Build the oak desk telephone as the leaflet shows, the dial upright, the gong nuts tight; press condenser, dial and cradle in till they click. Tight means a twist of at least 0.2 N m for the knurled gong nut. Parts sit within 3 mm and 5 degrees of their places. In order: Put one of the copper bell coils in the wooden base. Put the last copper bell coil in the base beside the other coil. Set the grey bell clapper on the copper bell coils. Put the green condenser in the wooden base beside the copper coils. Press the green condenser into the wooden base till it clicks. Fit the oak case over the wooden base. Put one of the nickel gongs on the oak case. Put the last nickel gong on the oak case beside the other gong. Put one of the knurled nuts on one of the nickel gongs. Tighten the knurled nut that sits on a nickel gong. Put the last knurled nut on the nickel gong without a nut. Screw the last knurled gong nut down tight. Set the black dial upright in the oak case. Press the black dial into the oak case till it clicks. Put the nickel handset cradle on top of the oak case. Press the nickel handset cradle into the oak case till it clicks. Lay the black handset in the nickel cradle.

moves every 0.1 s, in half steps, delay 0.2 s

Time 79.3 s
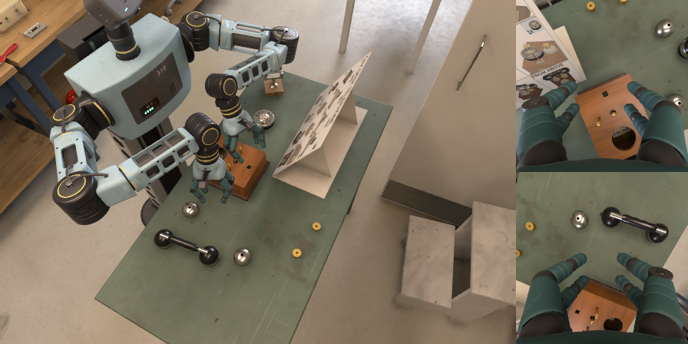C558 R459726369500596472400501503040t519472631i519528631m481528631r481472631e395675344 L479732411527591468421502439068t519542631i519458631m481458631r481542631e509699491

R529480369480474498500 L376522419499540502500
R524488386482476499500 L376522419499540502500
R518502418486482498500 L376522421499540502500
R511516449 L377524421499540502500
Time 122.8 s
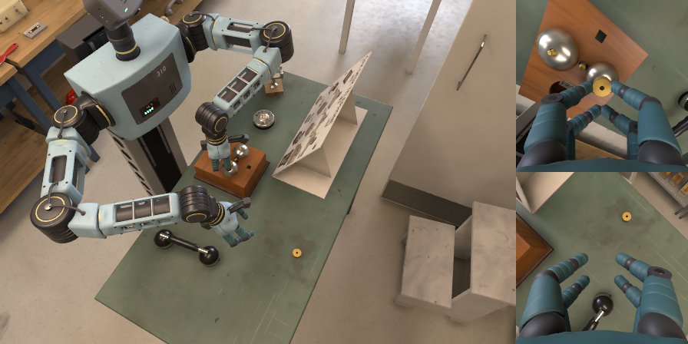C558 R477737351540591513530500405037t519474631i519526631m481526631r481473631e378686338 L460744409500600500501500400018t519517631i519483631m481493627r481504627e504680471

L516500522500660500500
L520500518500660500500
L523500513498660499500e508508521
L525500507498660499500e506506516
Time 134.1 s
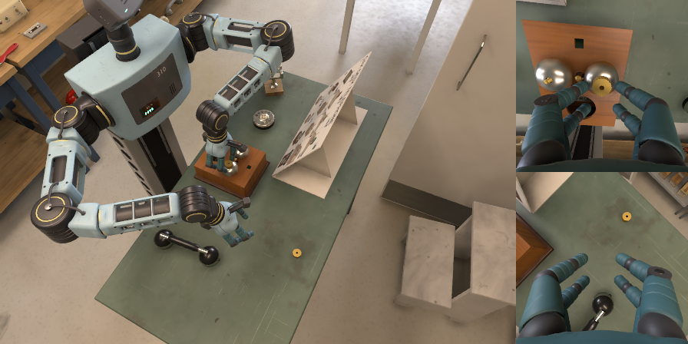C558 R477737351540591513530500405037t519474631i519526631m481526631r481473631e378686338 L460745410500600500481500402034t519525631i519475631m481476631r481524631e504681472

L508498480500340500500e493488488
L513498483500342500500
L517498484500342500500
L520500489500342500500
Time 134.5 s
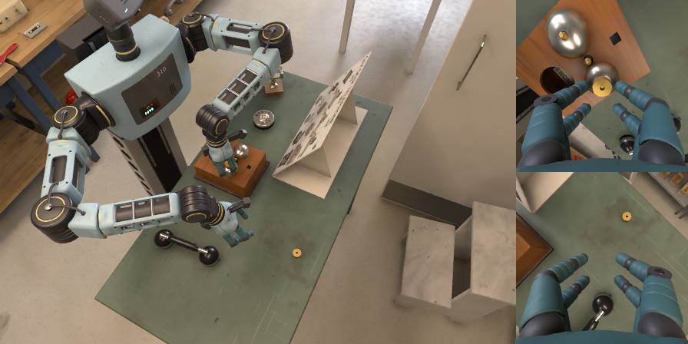C558 R477737351540591513530500405037t519474631i519526631m481526631r481473631e378686338 L461745407500600500554500416034t519525631i519475631m481476631r481524631e503680470

L523500494500342500500
L523500499500342500500
L524498503500344500500
L520498508500360500500
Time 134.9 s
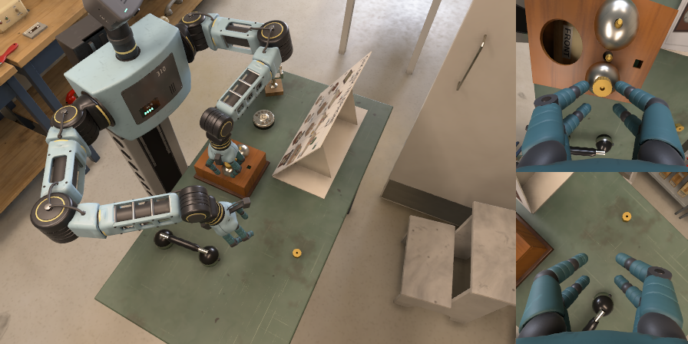C558 R477737351540591513530500405037t519474631i519526631m481526631r481473631e378686338 L464745405500600500599500486034t519525631i519475631m481476631r481524631e503678469

L516498509500384500500
L510498509500424500500
L505500506500458500500
hold
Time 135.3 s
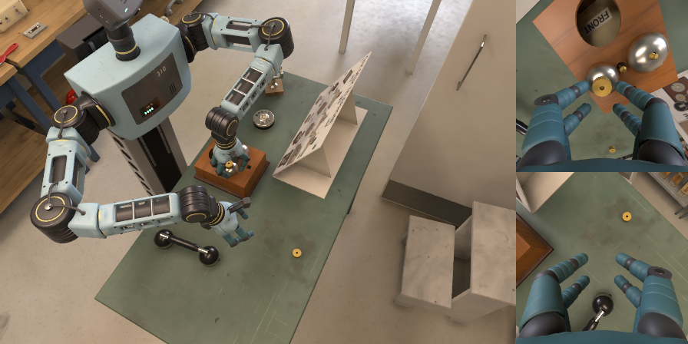C558 R477737351540591513530500405037t519474631i519526631m481526631r481473631e378686338 L467745405500600500583500556034t519525631i519475631m481476631r481524631e504677471

hold
hold
hold
L499498504t500489500i500511500m500510500r500490500
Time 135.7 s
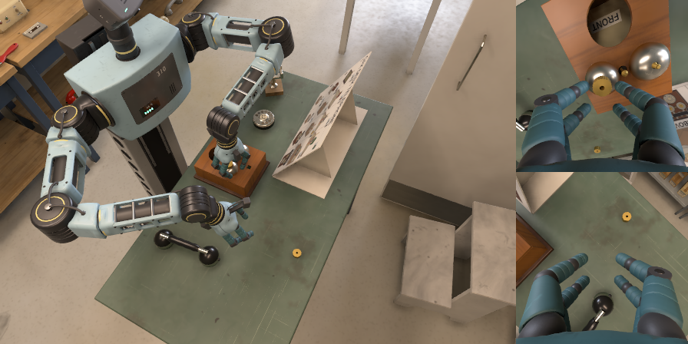C558 R477737351540591513530500405037t519474631i519526631m481526631r481473631e378686338 L468745406500600500575500566034t519525631i519475631m481476631r481524631e504677472

L499498504498502499500t500497500i500507499m500506499r500494499
L499498504498506499500t500497500i500504500m500503500r500497500
L498498501498514499500m500504500r500496500
L496498501500532500500e497496495
L492500498500556500500m500504500r500496500
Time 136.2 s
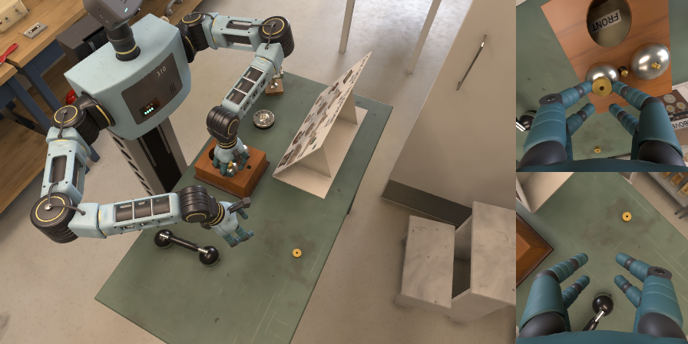C558 R477737351540591513530500405037t519474631i519526631m481526631r481473631e378686338 L468745406500600500576500565024t519520631i519480631m481482631r481518631e504677472

L487500496500592500500t500496499i500509497m500505498r500495498
L480500496500624500500t500490496i500518493m500513494r500487494
L475500499500644500500t500485494i500525489m500520490r500480490
L474498505500654500500
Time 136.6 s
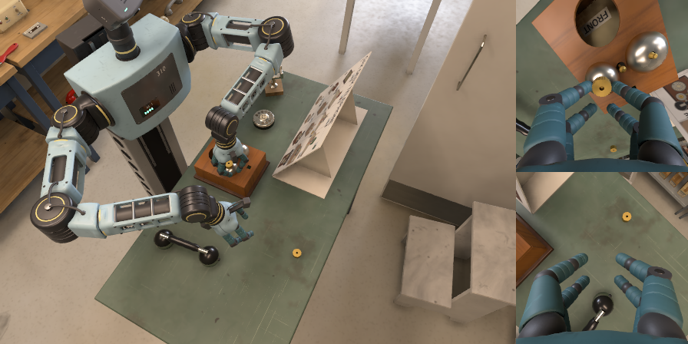C558 R477737351540591513530500405037t519474631i519526631m481526631r481473631e378686338 L467745405500600500590500544022t519519631i519481631m481485630r481515630e503677471

L476498510500658500500t500485494i500525489m500512494r500488494
L476498516500660500500i500524489
L480498519500660500500
L482498524499660502500e504504507
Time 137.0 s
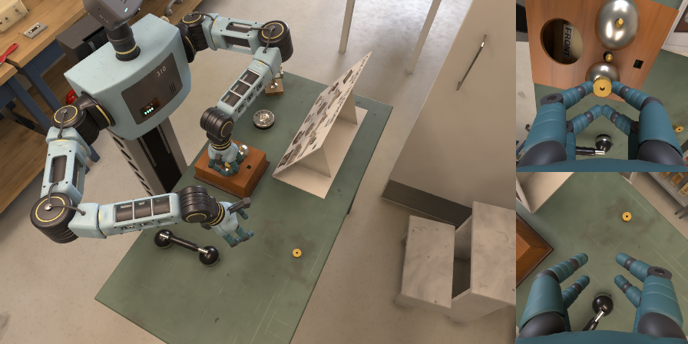C558 R477737351540591513530500405037t519474631i519526631m481526631r481473631e378686338 L463745405500600500594500466018t519517630i519483631m481494626r481506626e503679470

L488498526499660502500
L494498527498660499500
L500498529498662499500
L504498528498662499500
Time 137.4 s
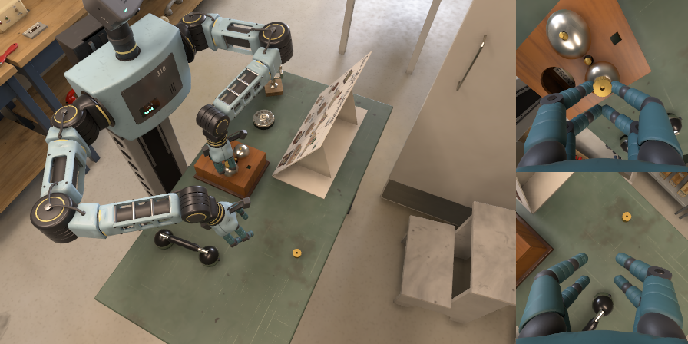C558 R477737351540591513530500405037t519474631i519526631m481526631r481473631e378686338 L460745408500600500534501406018t519518630i519483631m481494627r481506627e503680470

L509498526500660500500
L514498523500660500500
L517498520500660500500e508504521
L521498515498660499500e506500521
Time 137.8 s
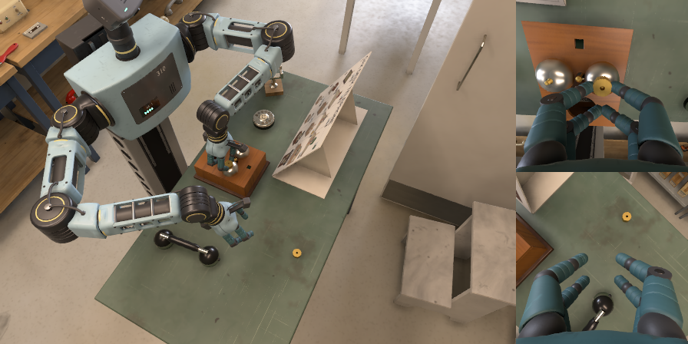C558 R477737351540591513530500405037t519474631i519526631m481526631r481473631e378686338 L461745412500600500441500420018t519517630i519483631m481494627r481506627e505682474

L522500509498660499500
L524498505498660499500
L523498499500660500500
L523498494500660500500
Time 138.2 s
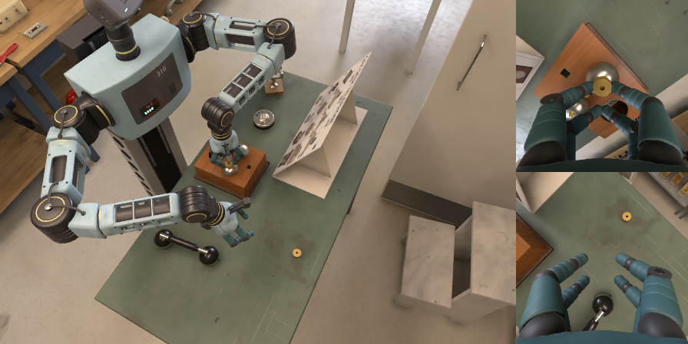C558 R477737351540591513530500405037t519474631i519526631m481526631r481473631e378686338 L464745414500600500402500483018t519517630i519483631m481494627r481506627e506682477

L520498489500662500500
L515498486498662499500e498502493
L511498483498662499500
L506498481498658499500
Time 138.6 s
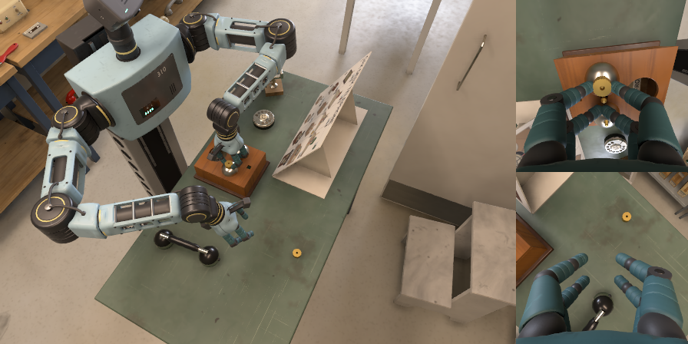C558 R477737351540591513530500405037t519474631i519526631m481526631r481473631e378686338 L468745413500600500423500564018t519517630i519483631m481494627r481506627e507684478

L501500482498642499500
L498498485500618500500
L498498491500578500500
hold
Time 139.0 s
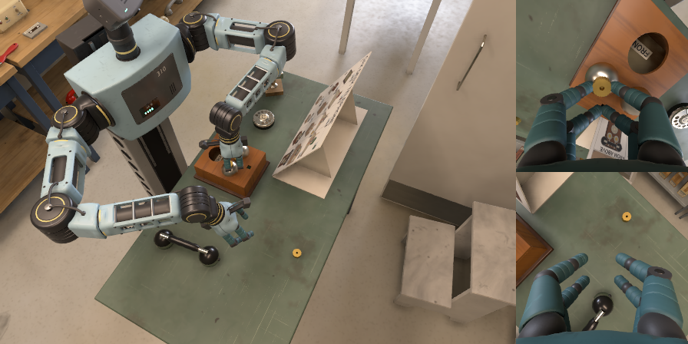C558 R477737351540591513530500405037t519474631i519526631m481526631r481473631e378686338 L469745409500600500506500600018t519517630i519483631m481494627r481506627e506684476

hold
hold
hold
hold
